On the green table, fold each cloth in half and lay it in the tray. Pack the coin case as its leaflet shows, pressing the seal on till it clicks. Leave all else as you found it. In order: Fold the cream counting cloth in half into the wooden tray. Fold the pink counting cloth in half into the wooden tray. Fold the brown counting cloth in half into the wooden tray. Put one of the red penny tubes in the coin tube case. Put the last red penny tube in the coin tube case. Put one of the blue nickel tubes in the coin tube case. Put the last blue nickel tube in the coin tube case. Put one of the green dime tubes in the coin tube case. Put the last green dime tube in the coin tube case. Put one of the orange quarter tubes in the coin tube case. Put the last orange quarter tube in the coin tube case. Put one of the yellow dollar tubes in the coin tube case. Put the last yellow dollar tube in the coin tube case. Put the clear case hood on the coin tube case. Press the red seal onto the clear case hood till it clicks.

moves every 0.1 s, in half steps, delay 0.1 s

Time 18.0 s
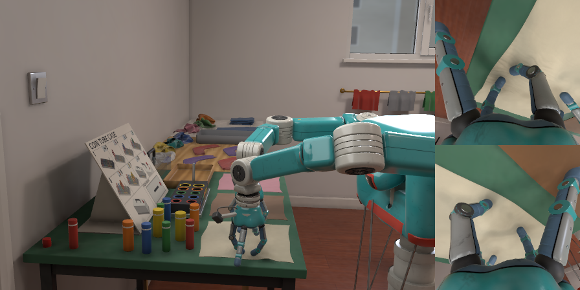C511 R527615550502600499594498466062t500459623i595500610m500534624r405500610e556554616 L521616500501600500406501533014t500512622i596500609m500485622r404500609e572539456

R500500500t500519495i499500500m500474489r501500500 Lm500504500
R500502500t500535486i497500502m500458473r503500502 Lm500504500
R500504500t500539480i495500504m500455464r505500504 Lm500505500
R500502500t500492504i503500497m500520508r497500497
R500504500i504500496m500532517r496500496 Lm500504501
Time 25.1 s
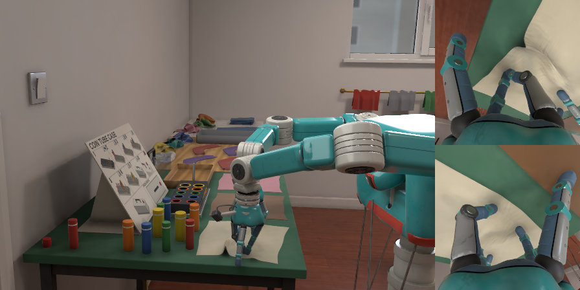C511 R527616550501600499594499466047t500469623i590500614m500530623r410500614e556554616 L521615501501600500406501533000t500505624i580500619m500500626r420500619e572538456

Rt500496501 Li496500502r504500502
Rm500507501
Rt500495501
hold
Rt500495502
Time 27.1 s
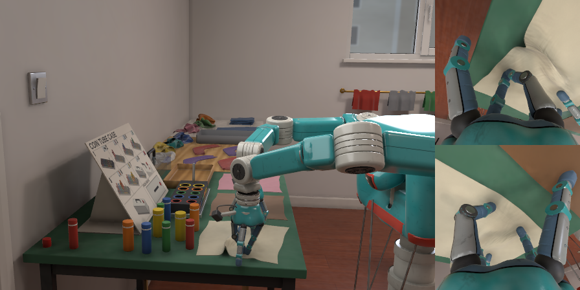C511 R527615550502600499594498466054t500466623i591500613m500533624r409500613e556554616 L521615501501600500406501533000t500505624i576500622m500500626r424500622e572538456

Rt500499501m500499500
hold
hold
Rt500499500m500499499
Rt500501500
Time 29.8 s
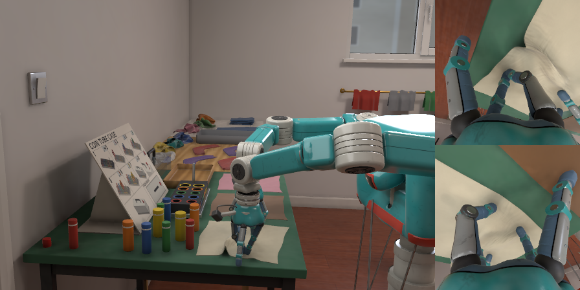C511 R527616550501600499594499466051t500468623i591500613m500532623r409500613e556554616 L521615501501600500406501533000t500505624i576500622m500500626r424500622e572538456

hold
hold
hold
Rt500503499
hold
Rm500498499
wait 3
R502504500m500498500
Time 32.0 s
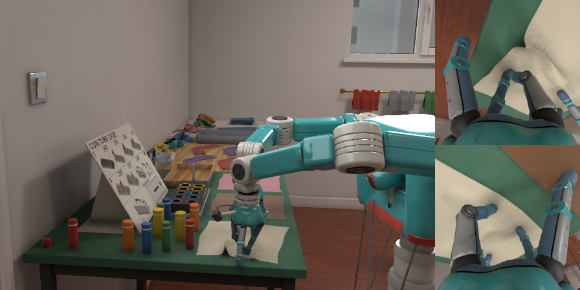C511 R527616550501600499594498466049t500469623i591500613m500531623r409500613e556554616 L521615501501600500406501533000t500505624i576500622m500500626r424500622e572538456

Rt500498500
hold
hold
R500504502t500498501
hold
hold
hold
Rm500501500
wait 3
Rt500497501
hold
hold
Rm500501500
hold
Rt500496500
hold
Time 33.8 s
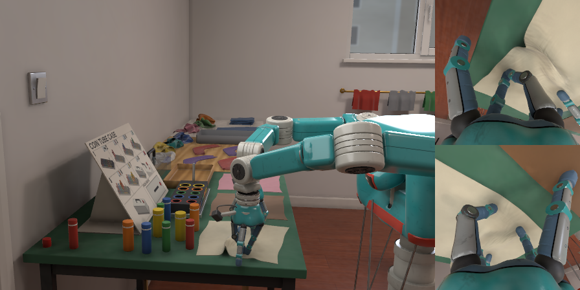C511 R527616550501600499594499466049t500469623i591500613m500531623r409500613e556554616 L521615501501600500406501533000t500505624i576500622m500500626r424500622e572538456

hold
Rt500496501
Rm500502501
R500504502
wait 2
Rt500496502
hold
Rr498500498
Ri502500498
hold
Rr496500497
Rt500495501i504500497
Rm500503501
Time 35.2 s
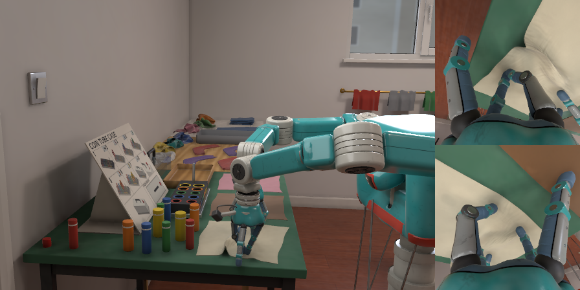C511 R527616550501600499594499466049t500469623i590500614m500531623r409500613e556554616 L521615501501600500406501533000t500505624i576500622m500500626r424500622e572538456

R500504500r497500497
Ri503500497r497500497
Ri503500497r497500497
Rr498500498
Rt500494501i502500498
hold
Rr498500498
Ri502500498r496500496
hold
Ri502500498
hold
Rt500495501
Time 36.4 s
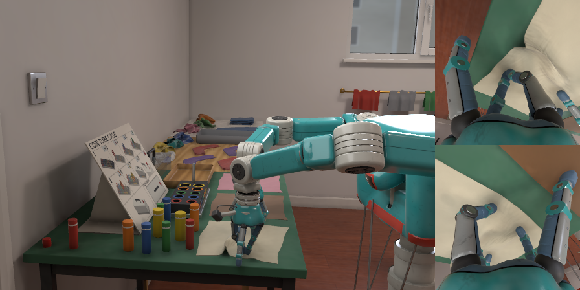C511 R527616550501600499594499466050t500468623i591500613m500531623r408500612e556554616 L521615501501600500406501533000t500505624i576500622m500500626r424500622e572538456

Rm500504501
hold
hold
Rt500496501
hold
hold
hold
hold
hold
hold
hold
hold
Rt500497501m500505501
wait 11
R502502500
hold
R502500500
Rm500504501
Rt500497501
R500500502m500503501
hold
Rt500498501m500502501
hold
hold
R502500500m500501500
hold
Rt500499500
Rm500500499
Rm500499500
hold
Rm500499500
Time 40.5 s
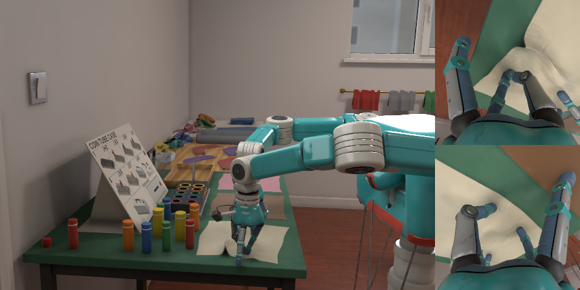C511 R527615550501600499594499466052t500467624i590500614m500533623r408500612e556554616 L521615501501600500406501533000t500505624i576500622m500499626r424500622e572538456

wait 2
Rt500504500i506500495m500496500
Rt500506500m500494500
hold
Rt500507499m500494500
R502500500t500516494i500500499m500480492r497500497
Rt500530484i497500502m500463477r499500499
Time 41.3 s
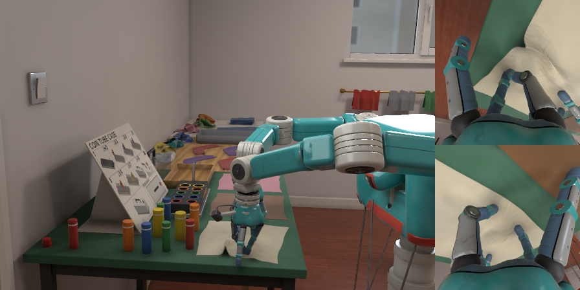C511 R527615550501600500594499466041t500472624i596500609m500526623r408500612e556554616 L521615501501600500406501533000t500505624i576500622m500499626r424500622e572538456

Rt500531480i495500504m500460469r502500502
Rt500490505i502500498m500513506r494500495
Rt500482510m500524512 L502498500500500500500
Rt500479510m500528513r497500497
Rt500492503m500513505r498500498
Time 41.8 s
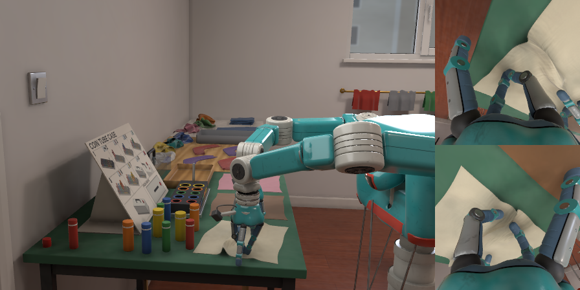C511 R527616550502600500594498466025t500480622i595500609m500519621r404500609e556554616 L521615501501600500406501533000t500504623i576500622m500499626r424500622e572538456

Rt500495501m500502501
Rt500498499m500499499
Rt500496499
hold
Rt500501500m500498499
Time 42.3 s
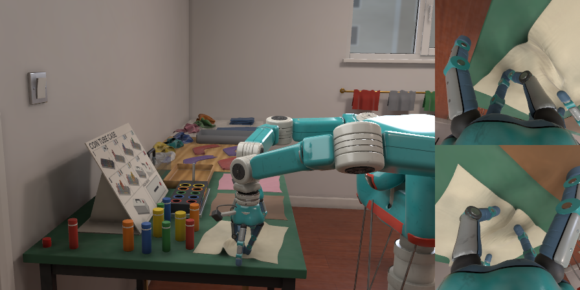C511 R527616550502600499594498466038t500474623i596500608m500526623r404500608e556554616 L521615501501600500406501533000t500504623i576500622m500499626r424500622e572538456

hold
hold
hold
Rt500502500
hold
hold
Rt500502500
hold
hold
Rt500502500
hold
Rt500503500
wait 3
Rt500502499
hold
Rt500502498
Rt500507499m500496500
Rt500505500
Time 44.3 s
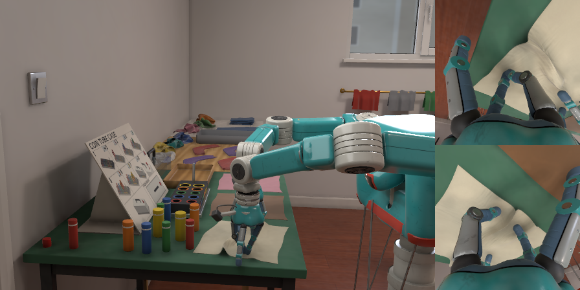C511 R527616550501600500594499466034t500477623i596500608m500524623r404500608e556554616 L521615501501600500406501533000t500504623i576500622m500499626r424500622e572538456

hold
Rt500499500m500496500
Rm500496501
hold
Rm500495500
Rm500494500
Rm500494500
Rm500496499
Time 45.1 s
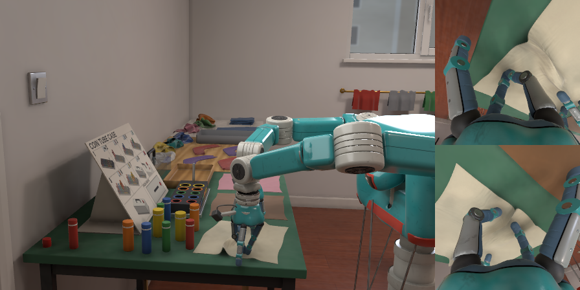C511 R527615550502600499594498466025t500478623i596500608m500517624r404500608e556554616 L521615501501600500406501533000t500504623i576500622m500499626r424500622e572538456

R498498502t500516493i499500501m500477486r502500502 L500498500
Rt500530481i498500502m500461466r505500504
Rt500535471i496500504m500459451
Rt500526478i495500504m500468463r505500504
R502498500i495500504r505500504
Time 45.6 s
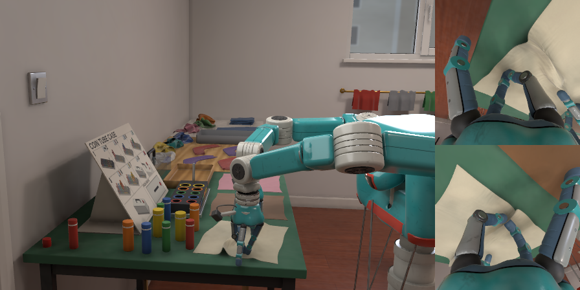C511 R527616550502600500594498466000t500490618i594500610m500502616r408500612e556554616 L521615501501600500406501533000t500504623i576500622m500499626r424500622e572538456

Ri495500504r505500504
R502500500t500526477i495500504m500468462r506500504
R500500500t500527476i494500504m500467461r506500504
Ri494500504r506500504
R502500500t500528476i494500504r506500503
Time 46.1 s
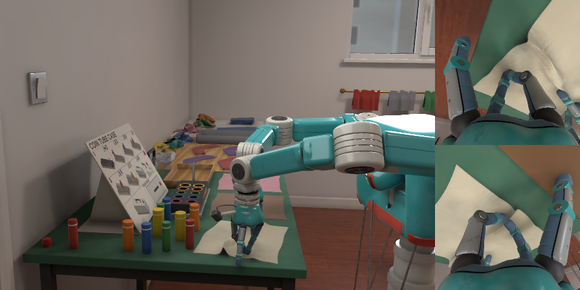C511 R527616550502600500594498466000t500490619i586500616m500501617r415500617e556554617 L521615501501600500406501533000t500504623i576500622m500499626r424500622e572538456

Ri494500503
Rt500528475i495500503r503500502
R502498500i496500502m500466459r504500502
Ri496500502
Ri497500501r502500501
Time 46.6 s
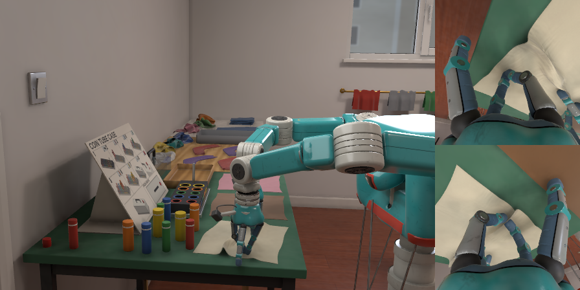C511 R527616550502600500594498466000t500490620i578500621m500502618r423500621e556554617 L521615501501600500406501533000t500504623i576500622m500499626r424500622e572538456

Rr501500500
Ri498500501r501500500
hold
Rr501500500
hold
L508500500
L518500498
L524500498
L524500498
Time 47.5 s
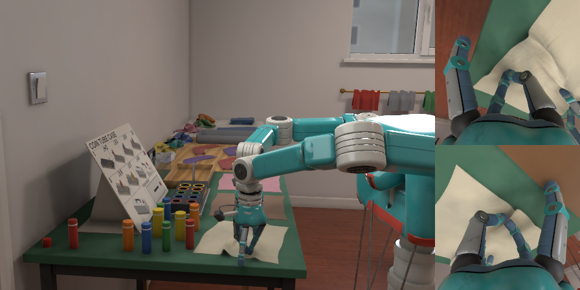C511 R527616550502600500594498466000t500490620i576500622m500502618r425500622e556554617 L523615501501600500406501533000t500504623i576500622m500499626r424500622e573538455

L524500498
L524500498
L524500498
L524500498
L518500500
